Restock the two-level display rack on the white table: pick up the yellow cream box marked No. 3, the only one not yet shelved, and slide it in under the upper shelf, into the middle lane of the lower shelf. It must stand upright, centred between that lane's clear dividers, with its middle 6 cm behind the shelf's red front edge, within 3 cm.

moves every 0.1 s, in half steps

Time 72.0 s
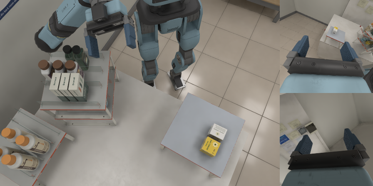C567 R476615328514531406595468503094e401672382 L669678440475519405403492524094e653755529

R572530438511524492500
R574538438509524489500
R575546439506524485500
R575552445506524481500
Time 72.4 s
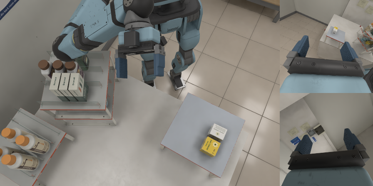C567 R495624312498539408589460481094e420672371 L669678440475519405403492524094e653755529

R572558452507524477500
R569562456506524473500
R565568461508522471500
R562574467510520470500
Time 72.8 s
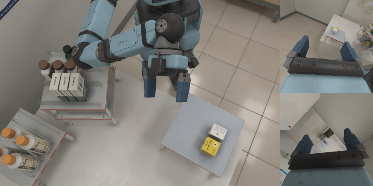C567 R509637304491544411576446465094e437678365 L669678440475519405403492524094e653755529

R555576472512518468500
R549576477512518468500
R544576484514516470500
R539576487516514470500
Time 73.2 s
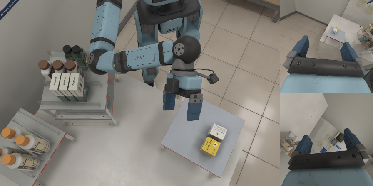C567 R521656298491557418553433448094e449689364 L669678440475519405403492524094e653755529

R535576489518514469500
R531576492518514469500
R530578496520512471500
R528578498522512471481
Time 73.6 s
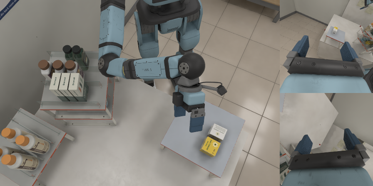C567 R528674296498570428530432433094e457700366 L669678440475519405403492524094e653755529

R524576501522512471500
R525576503521512473500
R523578503521512473500
R523580505522512471500e528556527
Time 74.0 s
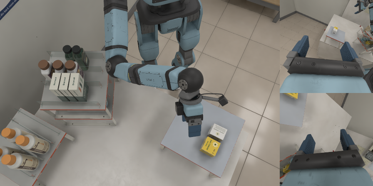C567 R534691297509580440509440421075e463711371 L669678440475519405403492524094e653755529

R521582505525514472500
R521584507523514473500
R521586507521514473500
R521590507523514473500
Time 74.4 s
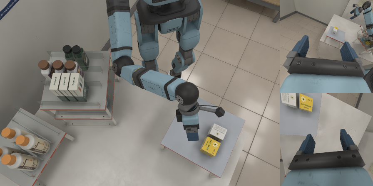C567 R539710298521586453488455412075e468723377 L669678440475519405403492524094e653755529

R523594509523516473500
R523598509521518473500
R523602509519518475500
R523602509517518476500
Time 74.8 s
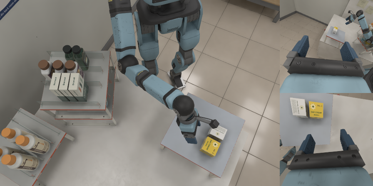C567 R544733300533587464468474409075e472735386 L669678440475519405403492524094e653755529

R525602509517518476500
R523604509517518478500
R523598509519518475500
R519590509519516475500
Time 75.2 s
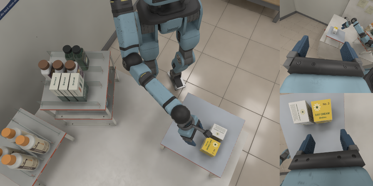C567 R549755302545584470452495412075e476744395 L669678440475519405403492524094e653755529

R513558506512510484500
R504522503
hold
hold
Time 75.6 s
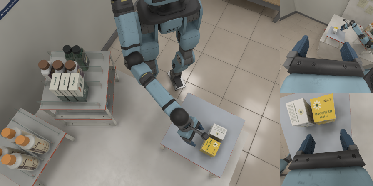C567 R550761303548583472449500414075e477746399 L669678440475519405403492524094e653755529

R505530493
R513562488
R520566487
R522552485500498500500
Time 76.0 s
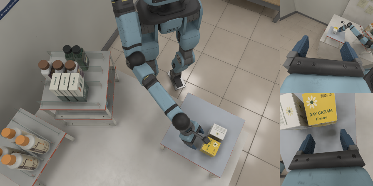C567 R554772300548583472450500413075e480746399 L669678440475519405403492524094e653755529

R522532485
R524516487
R525510489
R521508489
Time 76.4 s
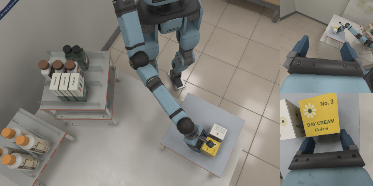C567 R559776297549583472450500413075e485742396 L669678440475519405403492524094e653755529

R513506492
R504502497
hold
R498500500500500500495
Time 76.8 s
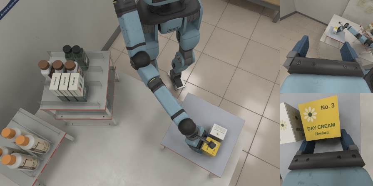C567 R560777296549583472450500413075e486741395 L669678440475519405403492524094e653755529

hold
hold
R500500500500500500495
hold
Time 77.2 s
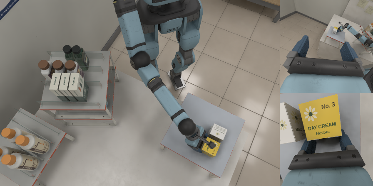C567 R560777296549583472450500413067e486741395 L669678440475519405403492524094e653755529

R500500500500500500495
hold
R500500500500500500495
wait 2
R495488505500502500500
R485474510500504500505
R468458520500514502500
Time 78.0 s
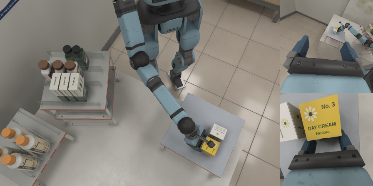C567 R558774297548583472449500414067e485742396 L669678440475519405403492524094e653755529

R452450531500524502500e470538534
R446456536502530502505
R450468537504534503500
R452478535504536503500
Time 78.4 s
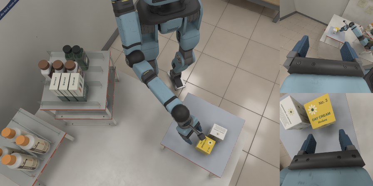C567 R548765305539584463431500427068e478751404 L669678440475519405403493524094e653755529

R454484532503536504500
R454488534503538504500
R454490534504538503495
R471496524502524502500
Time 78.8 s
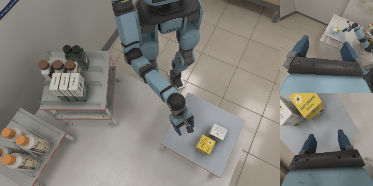C567 R539762312527586456415500447063e476757413 L669678440475519405403492524094e653755529

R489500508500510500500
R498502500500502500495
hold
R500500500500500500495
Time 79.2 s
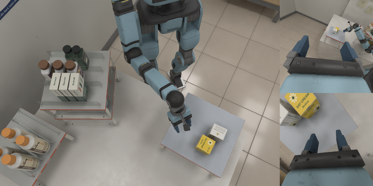C567 R536761314524586455412500453054e475757414 L669678440475519405403492524094e653755529

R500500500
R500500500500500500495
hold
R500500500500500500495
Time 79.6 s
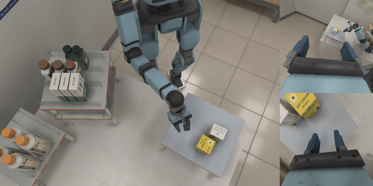C567 R536761314524586455412500453044e475757414 L669678440475519405403492524094e653755529

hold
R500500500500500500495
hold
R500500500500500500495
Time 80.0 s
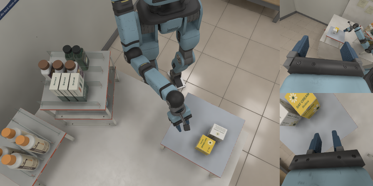C567 R536761314524586455412500453034e475757414 L669678440475519405403492524094e653755529

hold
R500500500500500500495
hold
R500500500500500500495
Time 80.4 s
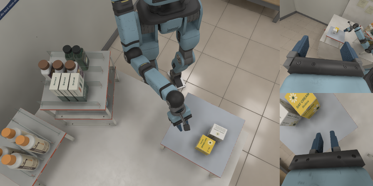C567 R536761314524586455412500453024e475757414 L669678440475519405403492524094e653755529

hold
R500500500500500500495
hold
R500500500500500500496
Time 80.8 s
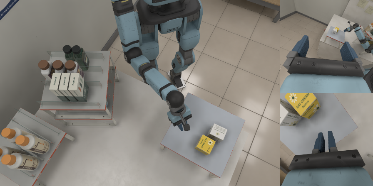C567 R536761314524586455412500453014e475757414 L669678440475519405403492524094e653755529

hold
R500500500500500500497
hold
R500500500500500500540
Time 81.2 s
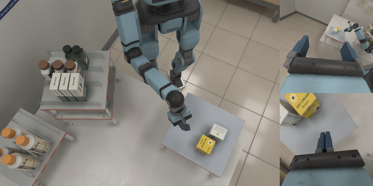C567 R536761314524586455412500453002e475757414 L669678440475519405403492524094e653755529

R504500497500494500540
R509500493498484500540
R514498486498476498540
R518496481498472498530
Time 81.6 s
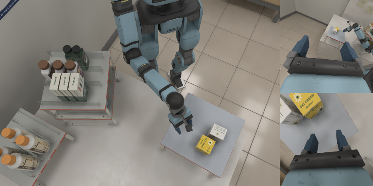C567 R538761312529585457417500444066e474756412 L669678440475519405403492524094e653755529

R520498481498468498500
R522498481497466496500
R522496483497466496500
R520496483498468498500
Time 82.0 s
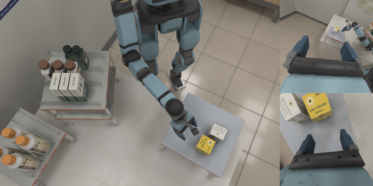C567 R543760308541584464434500425075e473752406 L669678440475519405403492524094e653755529

R516498484498472498500
R514498486497476496500
R509498493500486498500
hold
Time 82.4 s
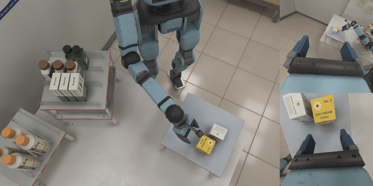C567 R545760305548583471448500415075e473749401 L669678440475519405403492524094e653755529

R500500502500498500500
hold
hold
R505524495
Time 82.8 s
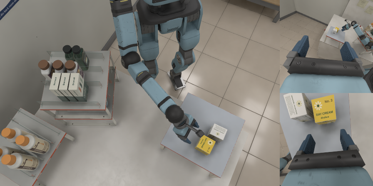C567 R545760305548583471449500414075e473749401 L669678440475519405403492524094e653755529

R515554490500502500500
R520566487
R524560487
R524542485
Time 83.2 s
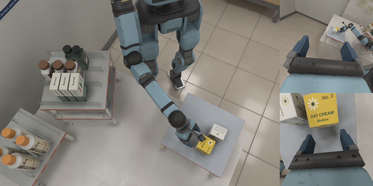C567 R550773303548583471448500414075e477748401 L669678440475519405403492524094e653755529

R524522487
R524512487
R522510487
R515506490
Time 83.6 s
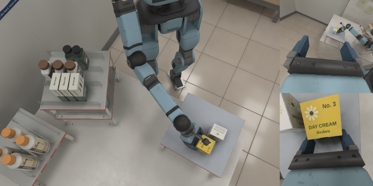C567 R555777300548583471448500414075e482745399 L669678440475519405403492524094e653755529

R505502495
hold
R500500502500500500494
hold
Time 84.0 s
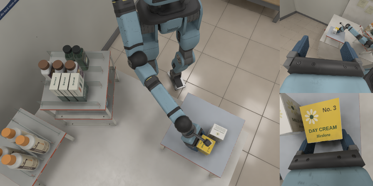C567 R556777299548583471448500414075e483745398 L669678440475519405403492524094e653755529

R500500500
R500500500500500500494
hold
R500500500500500500494
hold
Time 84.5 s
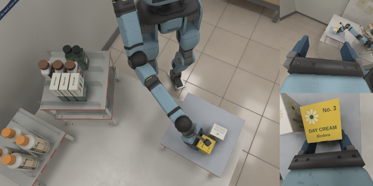C567 R556777299548583471448500414067e483745398 L669678440475519405403492524094e653755529

R500500500500500500494
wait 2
R492490503
R483476508500504500500
R468460520500514502500
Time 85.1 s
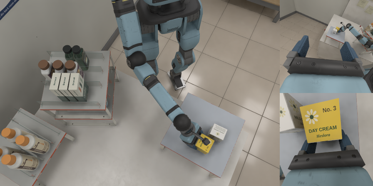C567 R553774300546583470446500416066e481746399 L669678440475519405403492524094e653755529

R456448530502522502500
R450454535502530502500
R450466535503534504500
R454478534504536503500
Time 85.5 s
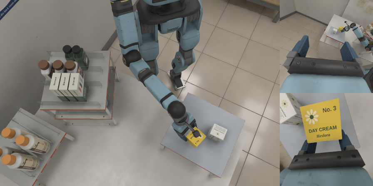C567 R542765308536585462428500431066e474752406 L669678440475519405403492524094e653755529

R456482532504538503500
R456486532503536504500
R456488534502536502500e499524540
R456492534504536501500
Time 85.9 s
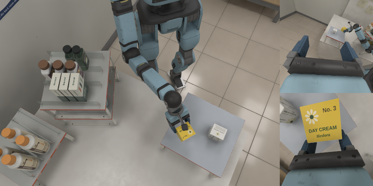C567 R532762316523587456411500454066e473758415 L669678440475519405403492524094e653755529

R458494534502536502500
R458494536502538502500
R458496536502538500500
R458496536502536500500
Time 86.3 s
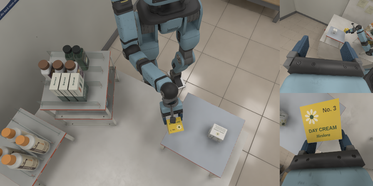C567 R523761324510588453402500481066e473762423 L669678440475519405403492524094e653755529

R456496536502536502500
R457498538502536502500
R457498538502538500500
R455498538500538500500
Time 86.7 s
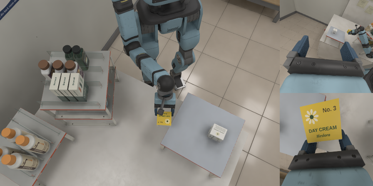C567 R513760332496588453400500510066e473765431 L669678440475519405403492524094e653755529

R455500540500536500500
R455500542500536500500
R453500543498538502500
R453502543498538502500
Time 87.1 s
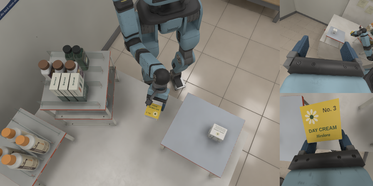C567 R503760342482588456407500537066e474768440 L669678440475519405403492524094e653755529

R452502545498536500500
R450500547498536502500
R450502547498536502500
R450502549498536502500e493506541
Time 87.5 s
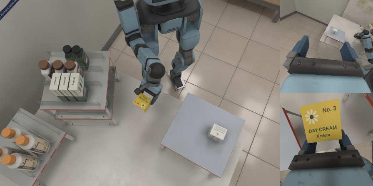C567 R492761353470587461421500561066e474770450 L669678440475519405403492524094e653755529

R448502549497538504500e491506542
R444502552497538504500e494506543
R445502554497536504500
R443502556497536506500
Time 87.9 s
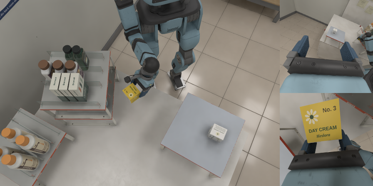C567 R479761364458585469441500581066e473771460 L669678440475519405403492524094e653755529

R445502554497534506500
R454502547497530504500
R463502537499524504500
R479502521501512504500
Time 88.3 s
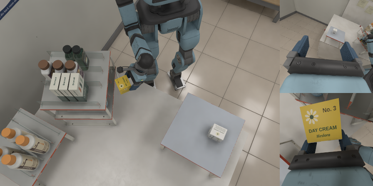C567 R470762374450583477459500591066e472772469 L669678440475519405403492524094e653755529

hold
hold
hold
R490510501498510500500e479502497
R476522501498520500500e479502497
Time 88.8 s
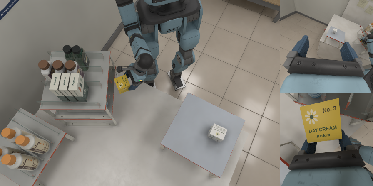C567 R469762374449583478460500592066e470772469 L669678440475519405403492524094e653755529

R464534501500526500500e498500502
R458540502500532500500e510498503
R456536500500532502500e499500496
R457532498500530502500e488500489
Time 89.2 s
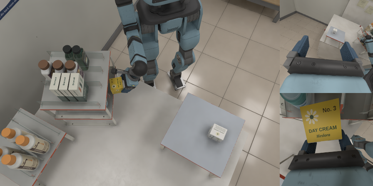C567 R460771374445583491484500599066e470772469 L669678440475519405403492524094e653755529

R461524495500524500500e490500487
R463516493500516500500e499500490
R467512492500510500500e511500494
R471510496500508500500e512500496
